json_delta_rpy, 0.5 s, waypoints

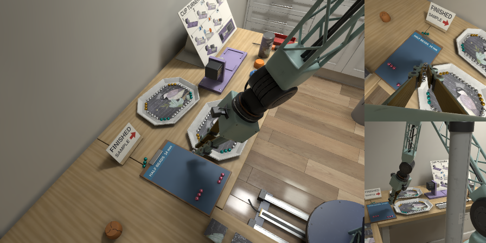R 819 199 80, 43 23 -87, 46 -89 -1, 13. Camera 651 550 756, 34 -50 -80, -87 -50 -6

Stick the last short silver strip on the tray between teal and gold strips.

{"arm": {"position": {"x": -4.6, "y": -28.9, "z": -7.3}, "rotation": {"roll": -0.3, "pitch": -0.2, "yaw": -13.7}, "grip": 0.04}}
